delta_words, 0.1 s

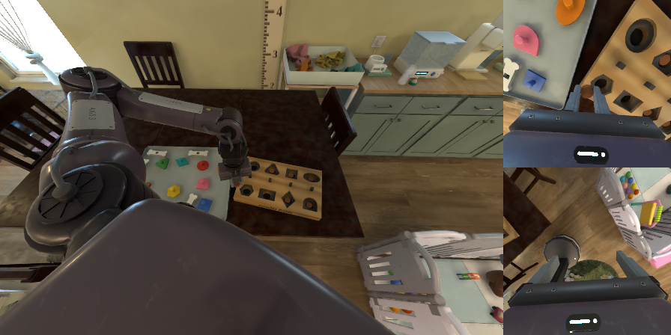R 549 369 4, 0 100 0, 82 0 -57, 110. L -61 580 329, -1 100 0, 97 1 23, 23. Base. Head 35 55. Camera 670, 0 82 57, 100 0 0

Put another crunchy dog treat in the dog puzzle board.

R right 0 tipaway 0 L right 50 up 1 near 9 tipaway 0 close 2 B500500500 E499500
